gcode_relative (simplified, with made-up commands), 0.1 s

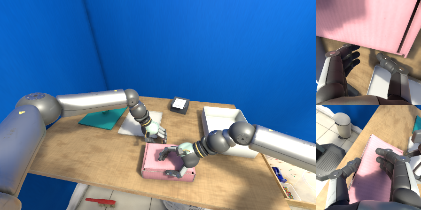R 431 26 99, -13 74 -66, 83 44 33, 37, tips 0 -28 145, 23 26 146, 0 27 146, -23 37 147. L 589 86 43, 3 -41 -91, -6 91 -41, 41, tips 0 30 145, 23 -29 146, 0 -29 147, -23 -29 147. Base. Camera 142 14 616, 80 13 -59, 17 -99 0

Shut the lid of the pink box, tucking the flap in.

T1 G91 G1 X-0.8 Y0.0 Z-0.9 A0.0 B1.6 C-0.1 S33.3
T1 M100 (middle) 0.0 -0.9 -0.2
T2 G91 G1 X0.0 Y0.0 Z0.0 A0.0 B0.0 C0.0 S41.3
